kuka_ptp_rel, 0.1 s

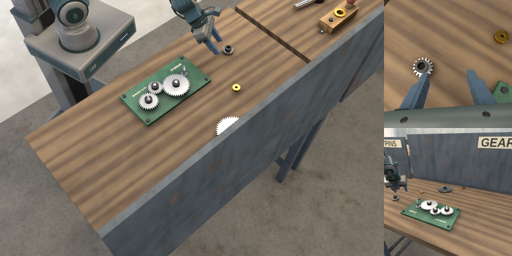R joints -63 32 -50 120 86 21 106, 567 213 89, 52 20 -83, 36 -93 0, 56. Torso joints 504. Camera 1015 -685 1132, -27 44 -85, 85 53 0

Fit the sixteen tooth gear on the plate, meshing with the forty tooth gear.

PTP_REL {A1 -0.22, A2 1.53, A3 0.75, A4 -1.81, A5 -0.41, A6 0.38, A7 0.78}
